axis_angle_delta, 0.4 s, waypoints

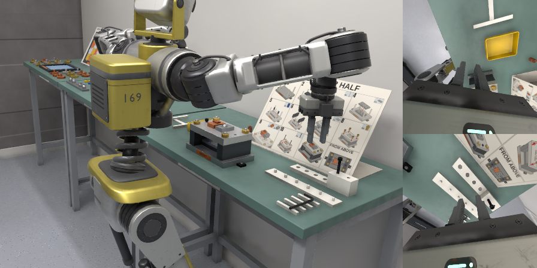R 430 -231 131, 0 0 -100, 90 -44 0, 27. L 262 301 178, 1 0 -100, 92 -39 1, 21. Base. Camera -422 -959 488, 51 80 -32, 85 -52 4

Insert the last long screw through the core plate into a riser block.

right position: 2.5 -6.8 -1.3; rotation: -0.98 0.19 -0.06 0.3
left position: 0.0 0.0 0.0; rotation: 0.60 0.76 -0.23 0.1
base: 0.0 0.0 0.0
